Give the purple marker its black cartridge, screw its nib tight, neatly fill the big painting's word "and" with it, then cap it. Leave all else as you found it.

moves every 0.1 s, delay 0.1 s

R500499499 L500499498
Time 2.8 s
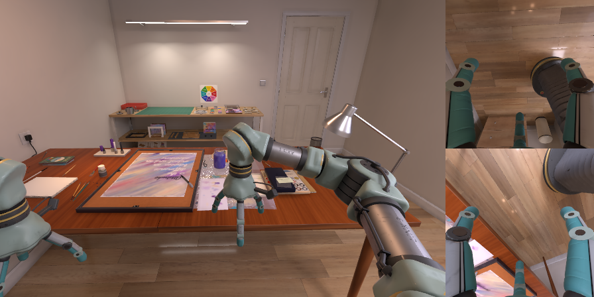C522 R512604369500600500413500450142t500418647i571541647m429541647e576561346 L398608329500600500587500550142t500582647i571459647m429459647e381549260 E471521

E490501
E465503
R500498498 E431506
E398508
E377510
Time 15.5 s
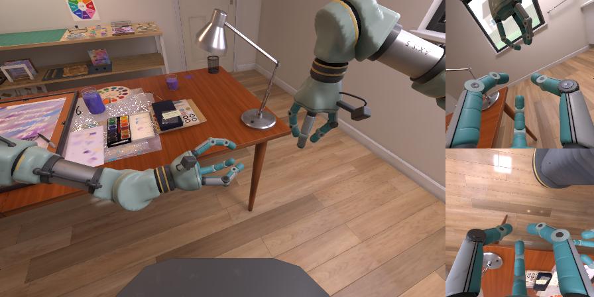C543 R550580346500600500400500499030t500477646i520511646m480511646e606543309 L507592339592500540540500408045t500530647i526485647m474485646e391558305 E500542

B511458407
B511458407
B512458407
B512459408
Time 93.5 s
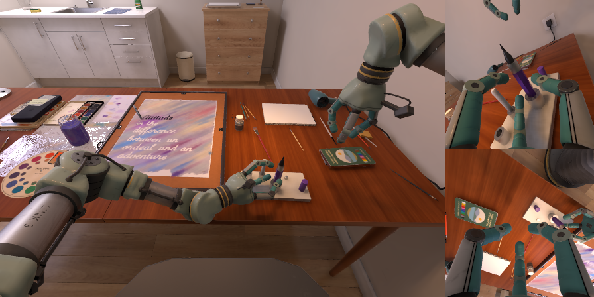C543 R581587358500600500400500504034t500475646i522513647m478513647e618543300 L538622351588500547547500412045t500530647i526485647m474485646e425585318 E500542

L510498504
hold
hold
Lt500496500i496502500m503502500
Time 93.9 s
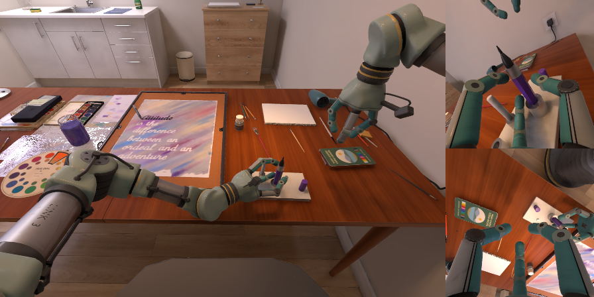C543 R581587358500600500400500504034t500475646i522513647m478513647e618543300 L542622353588500547547500412045t500530647i526485647m474485646e429585319 E500542

Lt500495500i495502500m504502500
Lt500495500i495502500m504502500
Lt500495500i495503500m504502500
Lt500495500i495503500m504502500
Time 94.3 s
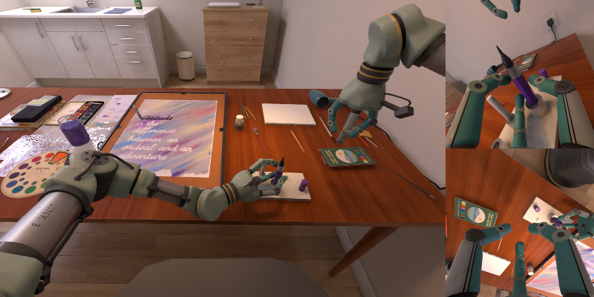C543 R581587358500600500400500504034t500475646i522513647m478513647e618543300 L542622353588500547547500412035t500525647i521487647m477487646e429585319 E500542

Lt500495500i495503500m504502500
Lt500495500i495503500m504503500
Lt500500499i495503500m504503500
Lt500501499i494504499m504503500
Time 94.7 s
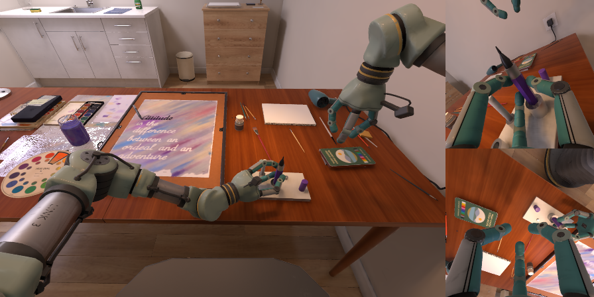C543 R581587358500600500400500504034t500475646i522513647m478513647e618543300 L542622353588500547547500412025t500521647i517489648m482489647e430585319 E500542

Li494505499m499500500
Lt500493498i495504497m505503498
Lt500484494i487509491m515509491
Lt500477489i479514484m523514485
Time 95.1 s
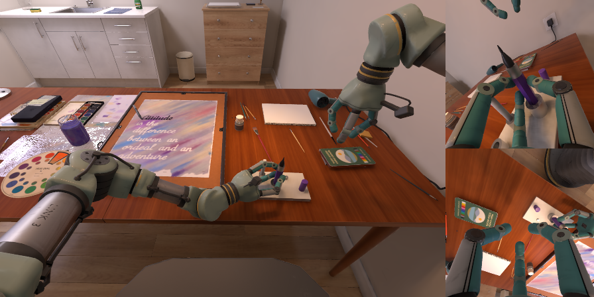C543 R581587358500600500400500504034t500475646i522513647m478513647e618543300 L542622353588500547547500412020t500521646i512492647m485491646e430585319 E500542

Lt500477488i479516483m520514485
Lt500477488i485516487m513514490
Li487516488m511514491
Lt500478489i482515486m515513488
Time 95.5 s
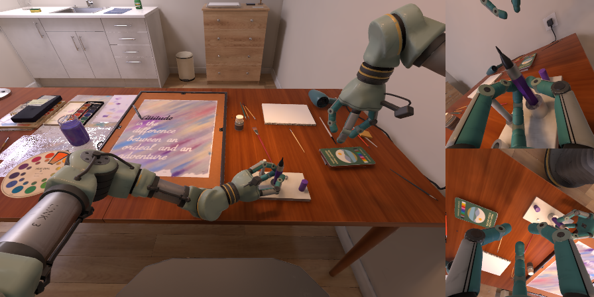C543 R581587358500600500400500504034t500475646i522513647m478513647e618543300 L542622353588500547547500412011t500520646i506492643m493492642e430585319 E500542

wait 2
L498495499
L498491499
L498486499
L499480499
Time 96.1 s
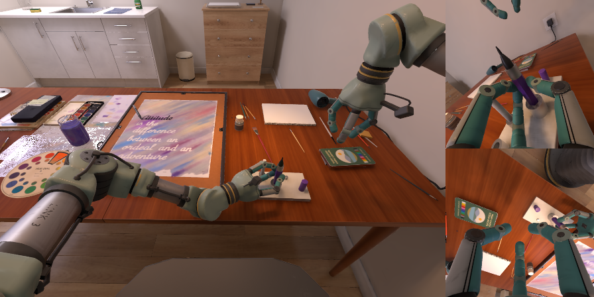C543 R581587358500600500400500504034t500475646i522513647m478513647e618543299 L542621353588501547547500412011t500520646i505492643m493492643e429584319 E500542

L499475499
L499473498
L499471498
L499472499
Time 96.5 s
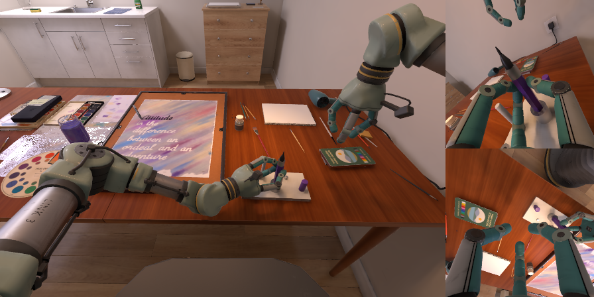C543 R581587358500600500400500504034t500475646i522513647m478513647e618543300 L542615353588500547547500412011t500520646i505492643m493492642e428581320 E500542

L499479499
L499487499
hold
hold
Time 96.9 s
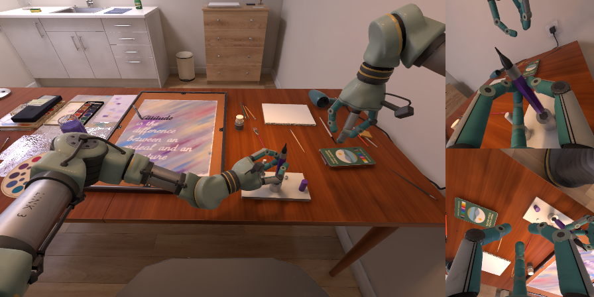C543 R581587358500600500400500504034t500475646i522513647m478513647e618543300 L542608353588500547547500412011t500520646i505492643m493492642e427576321 E500542

hold
hold
L495487502496492497500
L489476505490484492500
L477468512480475484500
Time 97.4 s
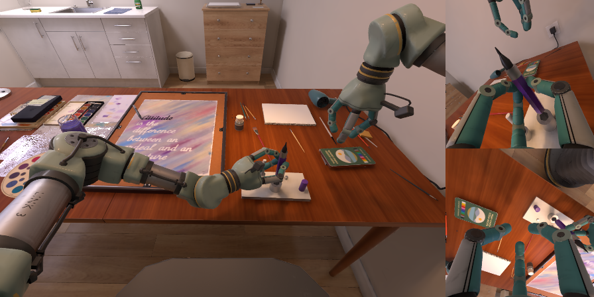C543 R581587358500600500400500504034t500475646i522513647m478513647e618543300 L541608354588500548548499412011t500520646i505492643m493492642e427575321 E500542

L466468518472471476500e486521492
L457473525467469468500e484533488
L452478528465470463500
L449484531465472459500
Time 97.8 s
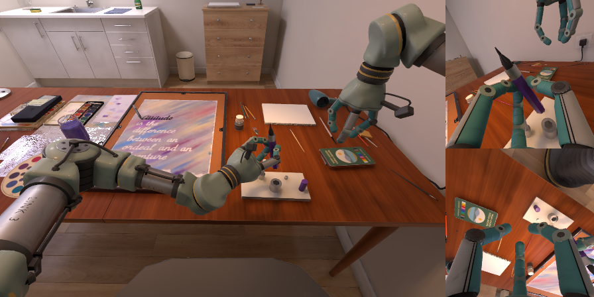C543 R581587358500600500400500504034t500475646i522513647m478513647e618543300 L533598359571498571566466433011t500520646i505492643m493492642e423580319 E500542

L448487532466473457500
L447491532466475455500
L447493533467476455500
L446496533467477454500
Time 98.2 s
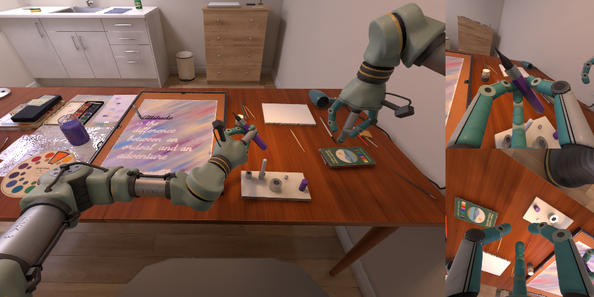C543 R581586358500600500400500504034t500475646i522513647m478513647e618543300 L516593370546502589553419474011t500520646i505492643m493492642e419593313 E500542

L445497534468477454500
L444500535468477453500
L444502536469477452500
L443505536468478452500
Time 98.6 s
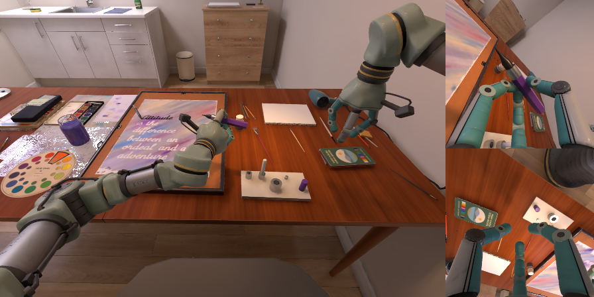C543 R581586358500600500400500504034t500475646i522513647m478513647e618543300 L496593383525520595501402520011t500520646i505492643m493492642e416602308 E500542

L442508537468478453500
L440510537468477454500
L440513537469476456500
L441517537470475459500i484515486m515512489
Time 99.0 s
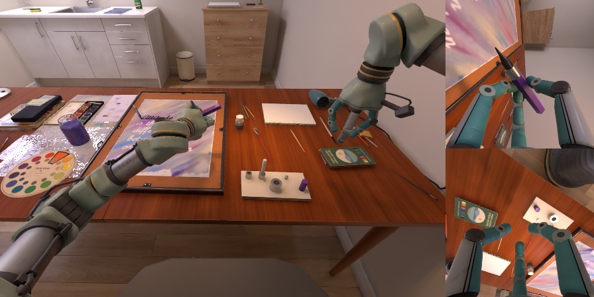C543 R581586358500600500400500504034t500475646i522513647m478513647e618543300 L480596393519538590453423543011t500520646i505492643m493492642e414603306 E500542

L443521537471474463500
L445526536472474467500
L447531534473475471500
L450537531476477477500
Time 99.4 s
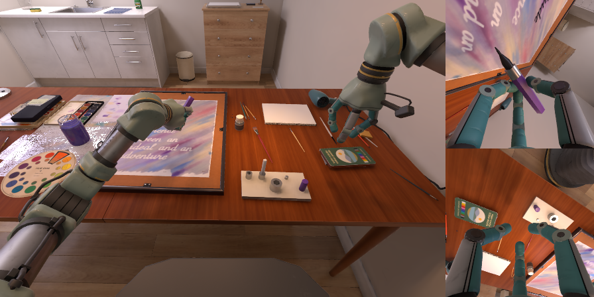C543 R581586358500600500400500504034t500475646i522513647m478513647e618543300 L462604405516559579416466542011t500520646i505492643m493492642e414600308 E500542

L455542528479480482500
L465540522484486488500
L474534515490491493500
L484523508495495497500
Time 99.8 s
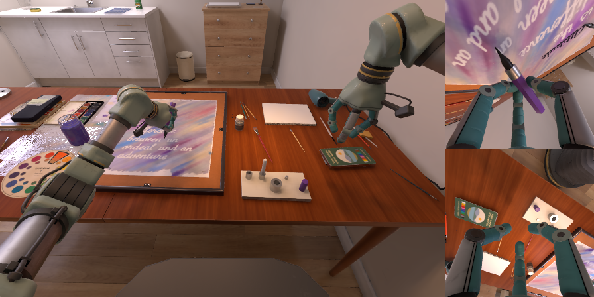C543 R581586358500600500400500504034t500475646i522513647m478513647e618543299 L447617414515573566403496526011t500520646i505492643m493492642e417595311 E500542

L491514504
L495507501499499500500
hold
hold
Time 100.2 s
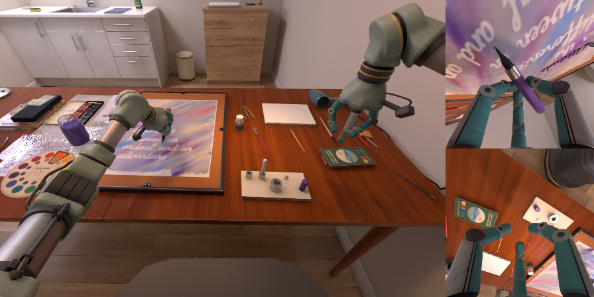C543 R581586358500600500400500504034t500475646i522513647m478513647e618543299 L443623416514576563402500522011t500520646i505492643m493492642e418595312 E500542

hold
hold
L504500497
L508502495
L512504493
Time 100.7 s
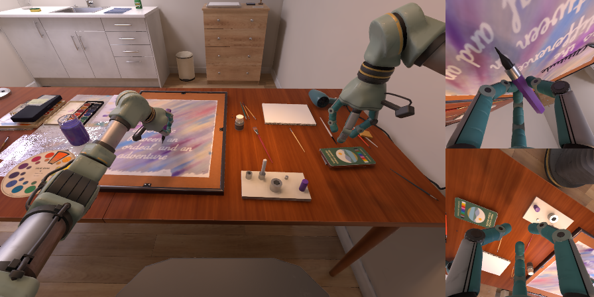C543 R581586358500600500400500504034t500475646i522513647m478513647e618543299 L443624416514576563402500522011t500520646i505492643m493492642e418594312 E500542

L512505493
L510505495
L506506497
L502506499
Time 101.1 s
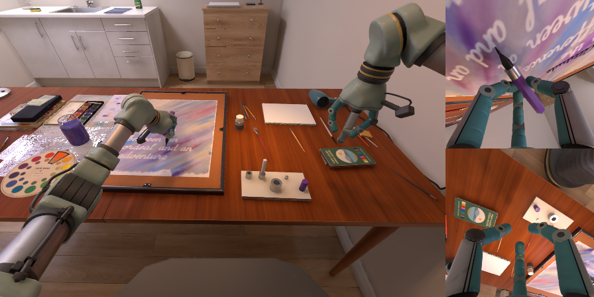C543 R581586358500600500400500504034t500475646i522513647m478513647e618543299 L447626415514576563402500522011t500520646i505492643m493492642e419597311 E500542

L500505499
L500503500
hold
L500500500
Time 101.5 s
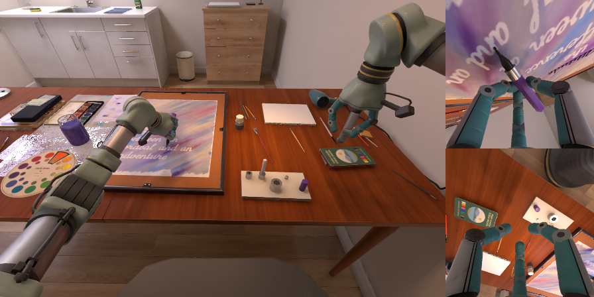C543 R581586358500600500400500504034t500475646i522513647m478513647e618543299 L447628415514576563402500522011t500520646i505492643m493492642e420597311 E500542

hold
hold
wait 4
L499498495
L498497493
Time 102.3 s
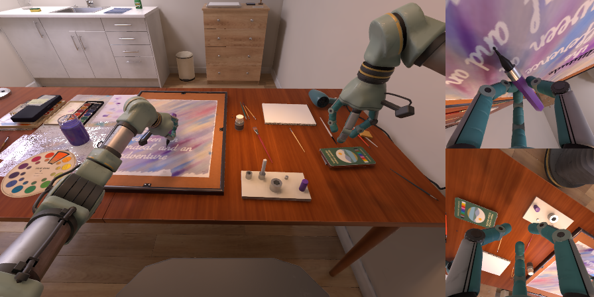C543 R581586358500600500400500504034t500475646i522513647m478513647e618543299 L447628416514576563402500522011t500520646i505492643m493492642e420597311 E500542

L497497491
L496497492
L496498493
L495498494
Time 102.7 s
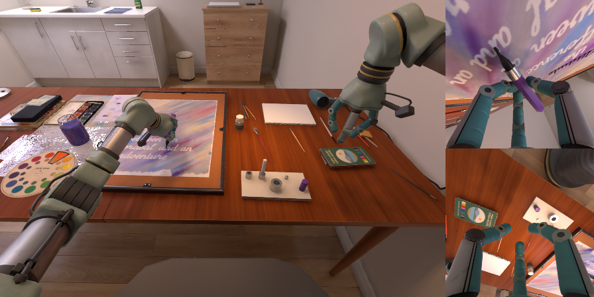C543 R581586358500600500400500504034t500475646i522513647m478513647e618543299 L447628414514576563402500522011t500520646i505492643m493492642e419598310 E500542

L496499495
L496499496
L496499497t500477488i485516487m515511489
L495498498
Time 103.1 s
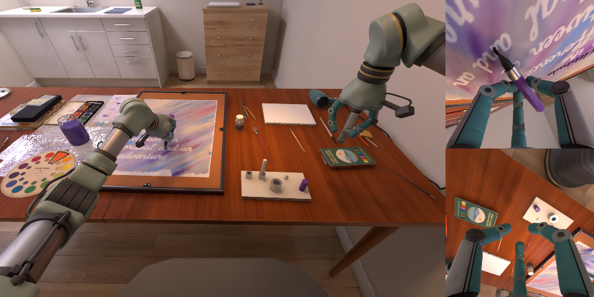C543 R581586358500600500400500504034t500475646i522513647m478513647e618543299 L446628412514576563402500522011t500520646i504492643m493492642e417599309 E500542

L494498499
L494498499
L495498499
L496498499
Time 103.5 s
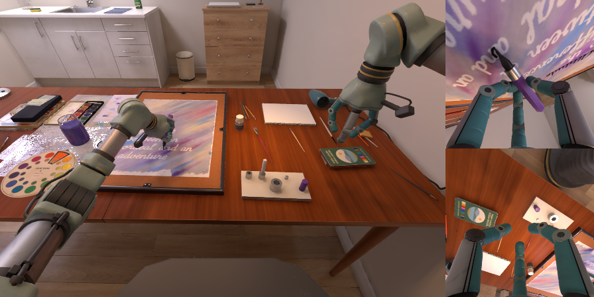C543 R581586358500600500400500504034t500475646i522513647m478513647e618543299 L444628412514576563402500522011t500520646i505492643m493492642e416599309 E500542

hold
L498499500
hold
L500499499
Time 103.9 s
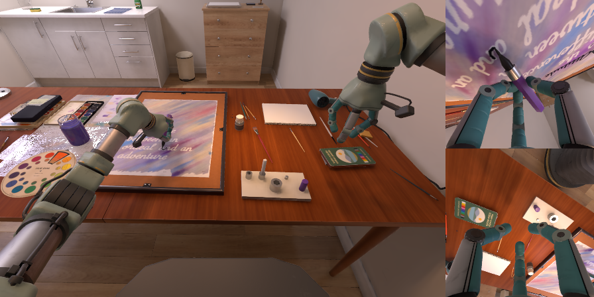C543 R581586358500600500400500504034t500475646i522513647m478513647e618543299 L443628413514576563402500522011t500520646i505492643m493492642e416599309 E500542

hold
hold
hold
hold
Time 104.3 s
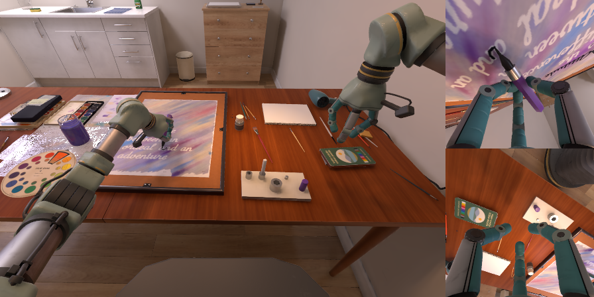C543 R581586358500600500400500504034t500475646i522513647m478513647e618543299 L443628413514576563402500522011t500520646i505492643m493492642e416599309 E500542

hold
L501498499
L501498500
L502498502
L502498503
L502498504
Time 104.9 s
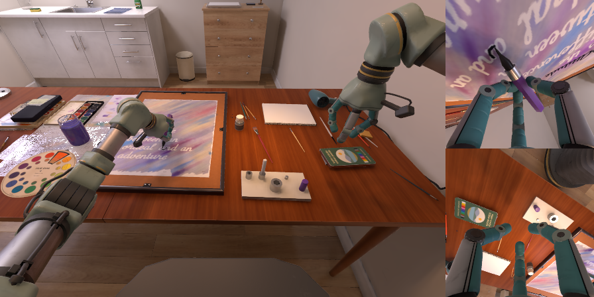C543 R581586358500600500400500504034t500475646i522513647m478513647e618543299 L444628413514576563402500522011t500520646i505492643m493492642e416599309 E500542

L502498504
L502499505
L502498505500500500500
L501498504
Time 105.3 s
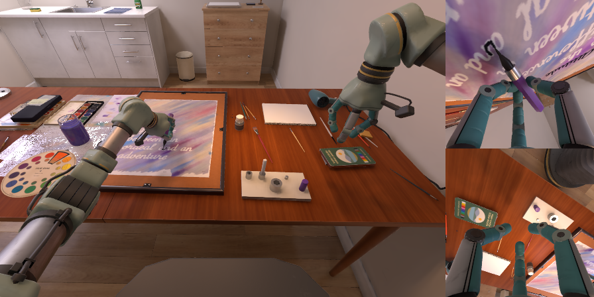C543 R581586358500600500400500504034t500475646i522513647m478513647e618543299 L445628415514576563402500522011t500520646i505492643m493492642e419597311 E500542

L500498502
L498499501
L497499500
L496498500
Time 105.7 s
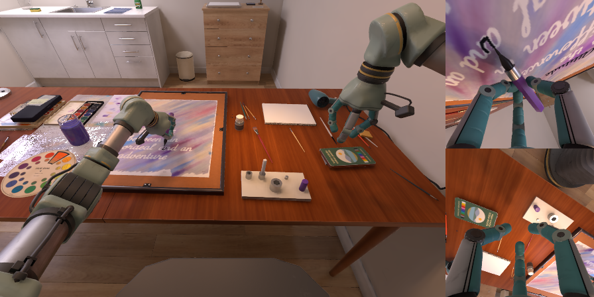C543 R581586358500600500400500504034t500475646i522513647m478513647e618543299 L445628416514577563402500522011t500520646i505492643m493492642e419596311 E500542

L496498500
L496498499
L496498499
L496498498
